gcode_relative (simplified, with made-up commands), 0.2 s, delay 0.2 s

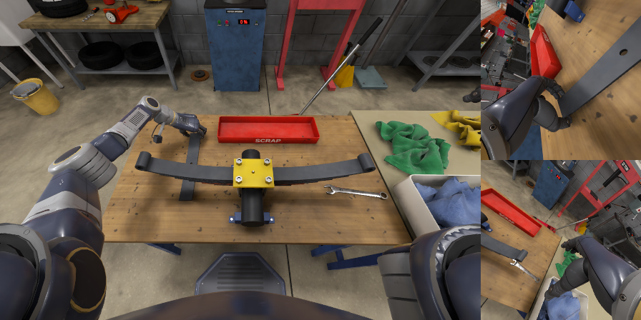R 334 -441 428, 0 0 -100, 100 0 0, 96, tips 15 -12 123, 21 106 124, 4 106 125, -13 107 122, -28 104 102. L 662 210 19, 33 -1 -95, -1 100 -2, 47, tips 15 -15 124, 24 -78 126, 6 -78 125, -10 -40 66, -21 -39 59. Base. Head 0 56. Camera 104 -1 643, 56 0 -83, 0 -100 0

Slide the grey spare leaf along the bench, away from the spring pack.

T2 G91 G1 X0.0 Y0.0 Z0.0 A0.0 B0.0 C0.0 S29.9
T2 M100 (thumb) 0.0 -9.4 -1.9
T2 M100 (index) -1.0 8.6 -1.5
T2 M100 (middle) 0.2 2.5 -1.7
T2 M100 (ring) 0.0 -0.9 -2.0
T2 M100 (little) -0.3 0.0 -1.9
